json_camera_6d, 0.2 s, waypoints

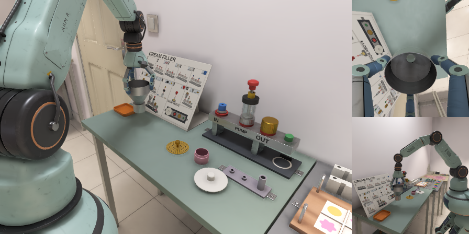R -159 -127 932, 0 88 48, -100 -1 2, 95, tips 0 -55 147, 49 28 147, -47 27 147. Base. Camera 519, 0 -88 -48
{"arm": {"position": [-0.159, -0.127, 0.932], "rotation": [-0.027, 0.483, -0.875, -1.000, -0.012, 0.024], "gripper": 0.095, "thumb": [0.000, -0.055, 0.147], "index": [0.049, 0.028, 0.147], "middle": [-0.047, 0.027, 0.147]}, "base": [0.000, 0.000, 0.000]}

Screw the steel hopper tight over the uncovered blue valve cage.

{"arm": {"position": [-0.110, -0.136, 0.913], "rotation": [0.079, 0.482, -0.873, -0.997, 0.041, -0.067], "gripper": 0.080, "thumb": [0.000, -0.035, 0.145], "index": [0.022, 0.013, 0.142], "middle": [-0.020, 0.011, 0.142]}, "base": [0.000, 0.000, 0.000]}
